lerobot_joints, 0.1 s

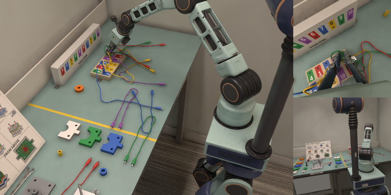R joints 33 47 11 80 -5 22 -7, 702 -291 986, 51 -14 -85, -27 -96 0, 15. Torso joints 406. Base. Camera 25 926 1928, 27 -68 -68, -93 -36 0
{"j1.pos": 32.5, "j2.pos": 46.9, "j3.pos": 11.1, "j4.pos": 80.3, "j5.pos": -5.2, "j6.pos": 21.7, "j7.pos": -6.8, "grip.pos": 11, "t1.pos": 406.1, "forward.pos": 0.0, "left.pos": 0.0, "turn_left.pos": 0.0}

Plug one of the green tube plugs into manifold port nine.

{"j1.pos": 32.5, "j2.pos": 46.9, "j3.pos": 11.1, "j4.pos": 80.3, "j5.pos": -5.2, "j6.pos": 21.7, "j7.pos": -6.9, "grip.pos": 16, "t1.pos": 406.1, "forward.pos": 0.0, "left.pos": 0.0, "turn_left.pos": 0.0}
